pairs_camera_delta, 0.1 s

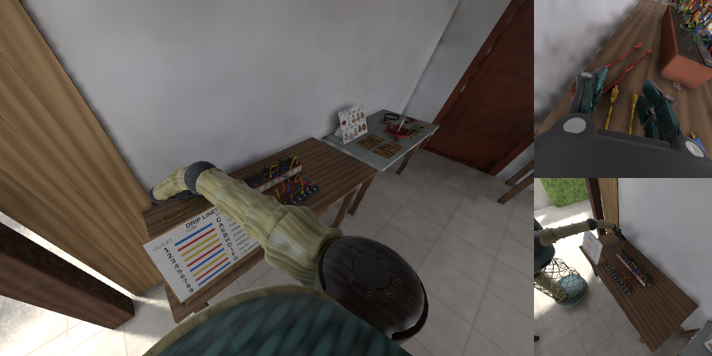R -424 76 1108, 62 -4 78, 71 47 -53, 60. Base. Head -45 42. Camera 857, 0 -75 -67

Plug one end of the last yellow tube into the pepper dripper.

position x=-1 y=+5 z=+4 rotation rx=+0.4 ry=-0.9 rz=-0.3 | base forward=+0 left=+0 turn_left=+0.0 | head pan=+0.1 tilt=+0.0
